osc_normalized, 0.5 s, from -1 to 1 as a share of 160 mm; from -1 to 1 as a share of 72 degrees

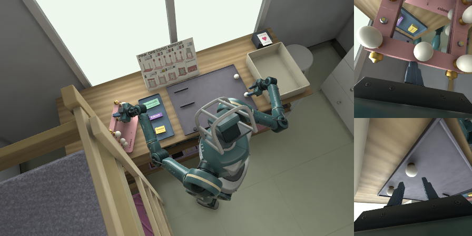R 18 -579 89, 50 4 -87, -8 100 -1, 46. L 711 30 286, 81 29 -51, -35 94 -3, 0. Base. Camera -21 467 1800, 22 -35 -91, -90 -43 -6

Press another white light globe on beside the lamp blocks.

[0.021, -0.005, 0.002, 0.000, 0.000, 0.000, 0.17, 0.000, 0.000, 0.000, 0.000, 0.000, 0.000, 0.99, 0.000, 0.000, 0.000]
